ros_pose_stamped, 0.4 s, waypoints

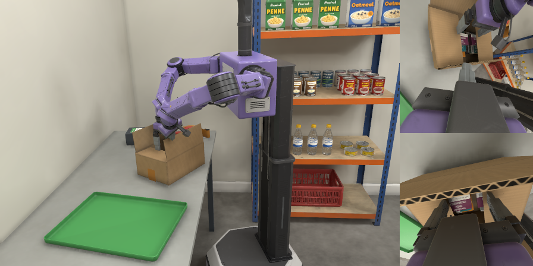R 432 -112 129, 0 -1 -100, -74 -67 1, 94. L 409 60 232, -6 -67 -74, -82 -39 42, 0. Base. Camera 513 1505 777, -15 -93 -35, -98 18 -4
right_pose: {position: {x: 0.4318, y: -0.1122, z: 0.1290}, orientation: {x: 0.915, y: -0.404, z: -0.001, w: 0.003}}
right_gripper: {position: 0.0936}
left_pose: {position: {x: 0.4085, y: 0.0600, z: 0.2325}, orientation: {x: 0.821, y: -0.440, z: 0.142, w: 0.334}}
left_gripper: {position: 0.0000}
base: {forward: 0.0000, left: 0.0000, turn_left: 0.000}

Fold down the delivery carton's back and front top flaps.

right_pose: {position: {x: 0.4325, y: -0.1115, z: 0.1275}, orientation: {x: 0.915, y: -0.404, z: -0.001, w: 0.002}}
left_pose: {position: {x: 0.4494, y: 0.0162, z: 0.2059}, orientation: {x: 0.821, y: -0.439, z: 0.143, w: 0.335}}
left_gripper: {position: 0.0007}
